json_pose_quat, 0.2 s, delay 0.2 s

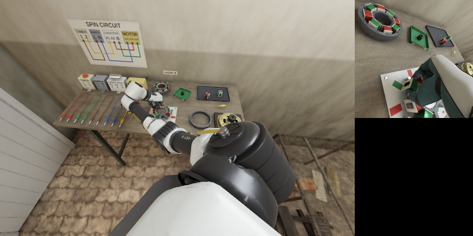R 525 -417 56, 0 0 -100, -18 -98 0, 11, tips 15 28 124, 15 64 125, 7 45 62, -10 43 56, -22 41 51. Base. Head -49 52. Camera 42 -61 685, 40 -46 -79, -76 -65 0
{"arm": {"position": [0.525, -0.417, 0.056], "rotation": [0.002, 0.996, -0.091, -0.002], "gripper": 0.011, "thumb": [0.015, 0.028, 0.124], "index": [0.015, 0.064, 0.125], "middle": [0.007, 0.045, 0.062], "ring": [-0.010, 0.043, 0.056], "little": [-0.022, 0.041, 0.051]}, "base": [0.000, 0.000, 0.000], "head": [-0.859, 0.908]}

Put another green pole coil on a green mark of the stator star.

{"arm": {"gripper": 0.013, "thumb": [0.015, 0.026, 0.124], "index": [0.015, 0.066, 0.125], "little": [-0.021, 0.041, 0.051]}}
